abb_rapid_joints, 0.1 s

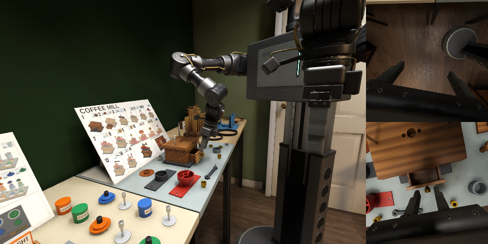R joints 93 9 -133 129 -72 -26 81, 376 -213 931, 18 -23 -96, -78 -62 0, 34. L joints 124 42 -126 120 -67 15 -82, 460 310 1129, 0 0 -100, -91 -41 0, 110. Torso joints 854. Base. Camera 809 472 1227, -42 -89 -19, -90 44 -4
T_ROB_R: MoveAbsJ [92.9,8.6,-132.6,129.3,-71.8,-26.4,81.2], vmax, fine, tool0;
T_ROB_R: g_MoveTo 34.1;
T_ROB_L: MoveAbsJ [124.1,41.9,-126.5,120.4,-67.0,15.2,-81.9], vmax, fine, tool0;
T_ROB_L: g_MoveTo 110.0;
Set_torso [854.4];
Set_base [0.0,0.0,0.0];

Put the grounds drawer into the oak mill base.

T_ROB_R: MoveAbsJ [91.5,8.8,-133.1,128.0,-71.4,-27.4,80.3], vmax, fine, tool0;
T_ROB_L: MoveAbsJ [124.1,41.8,-126.5,120.3,-67.0,15.2,-81.9], vmax, fine, tool0;
Set_base [0.1,0.0,0.0];
